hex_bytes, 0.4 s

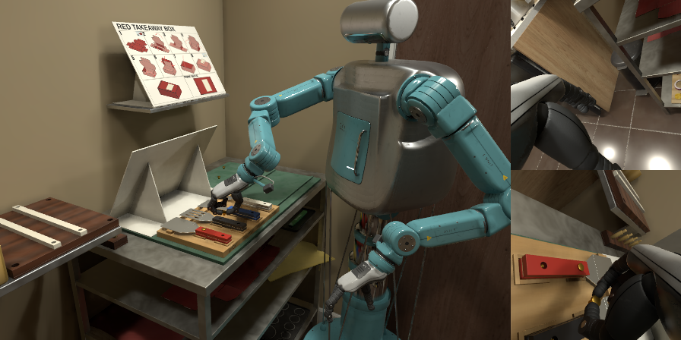R -94 489 1010, -11 97 22, -98 -7 -20, 2, tips 17 33 107, 18 57 108, 7 44 67. L 237 628 759, 0 100 0, 96 0 26, 96, tips 15 12 123, 21 -106 124, 4 -106 125. Base. Camera 1432, 0 32 95, 100 0 0

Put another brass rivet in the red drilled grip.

ACD8778558017CF7E7FFF7FE80C7FF800800800800800800800800800800800800000800800800800800800800800800800800800
